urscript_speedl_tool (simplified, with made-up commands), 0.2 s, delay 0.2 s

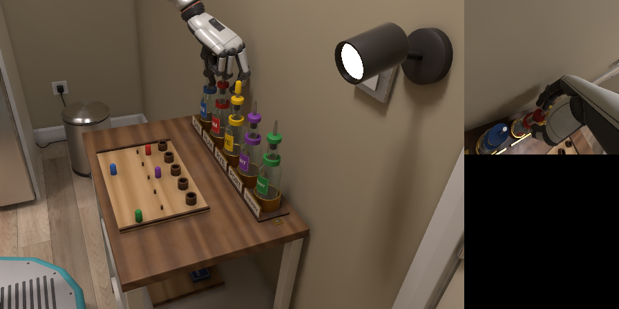R 2 480 1063, 2 100 1, 91 -1 -42, 47, tips 21 32 176, 34 100 178, 9 101 178, -14 57 89, -31 56 81. Base. Camera 690, 3 56 83, 100 -5 0

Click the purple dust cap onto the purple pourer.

speedl(in_tool([-0.076, -0.026, -0.112, -0.01, 0.00, 0.13]), a=5)
rq_move(167)
set_thumb([0.000, 0.000, 0.000])
set_index([0.000, 0.000, 0.000])
set_middle([0.000, 0.000, 0.000])
set_ring([0.000, 0.000, 0.007])
set_little([-0.002, -0.001, 0.012])
set_base([0.000, 0.000, 0.00])
